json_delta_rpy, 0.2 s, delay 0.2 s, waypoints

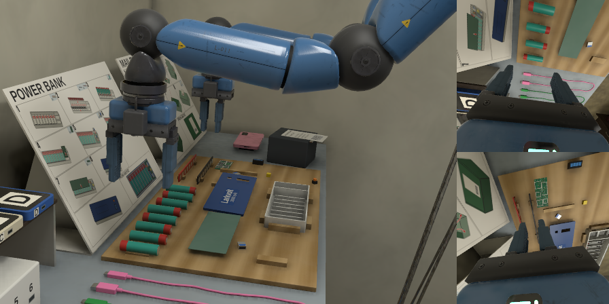R 604 -205 120, 0 0 -100, -100 -1 0, 24. L 620 279 144, 0 0 -100, -100 1 0, 78. Base. Camera 359 1089 435, 14 -95 -28, -98 -17 7

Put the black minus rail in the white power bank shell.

{"right": {"position": {"x": 0.0, "y": 0.0, "z": -40.0}, "rotation": {"roll": 0.0, "pitch": -0.1, "yaw": 0.0}}, "left": {"position": {"x": 0.0, "y": 0.0, "z": -40.0}, "rotation": {"roll": -0.2, "pitch": 0.1, "yaw": -0.3}}, "base": {"forward": 0.2, "left": 0.0, "turn_left": 0.0}}
